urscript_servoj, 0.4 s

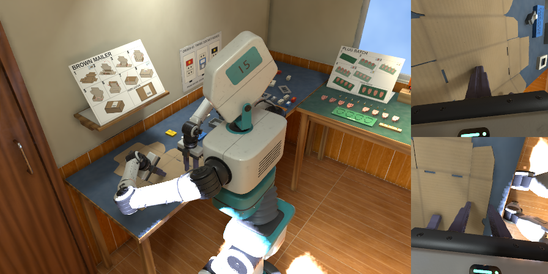R joints 102 19 -116 112 -90 65 2, 375 -51 52, 5 0 -100, -100 1 -5, 44. L joints 65 32 -81 81 -81 55 -145, 507 20 17, 0 -61 -79, -5 -79 61, 0. Torso joints 336. Base. Camera -482 881 1167, 51 -63 -58, -79 -61 -4
servoj([1.7812, 0.3325, -2.0284, 1.9576, -1.5758, 1.1365, 0.0342]) # right
rq_move(167) # right
servoj([1.1378, 0.5580, -1.4212, 1.4158, -1.4118, 0.9675, -2.5265]) # left
rq_move(255) # left
set_torso([0.336])
set_base([0.000, 0.000, 0.0000])

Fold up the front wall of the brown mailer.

servoj([1.7737, 0.3336, -2.0276, 1.9638, -1.5896, 1.1375, 0.0445]) # right
rq_move(171) # right
servoj([1.1364, 0.5567, -1.4202, 1.4167, -1.4146, 0.9646, -2.5238]) # left
rq_move(245) # left
set_torso([0.335])
set_base([0.000, 0.000, 0.0004])
